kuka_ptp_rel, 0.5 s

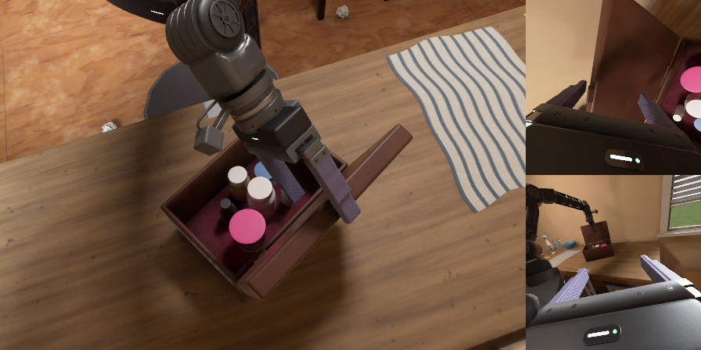R joints -62 -44 -89 109 16 76 74, 394 -312 321, 34 92 -19, 94 -34 2, 110. L joints 4 20 -26 84 126 -46 -17, 538 630 290, 20 65 -73, -22 -70 -68, 110. Torso joints 531. Camera 740 680 791, -37 -25 -90, -45 89 -6

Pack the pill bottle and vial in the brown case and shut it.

L: PTP_REL {A1 -3.04, A2 0.81, A3 -3.55, A4 4.73, A5 -9.08, A6 3.93, A7 10.45}
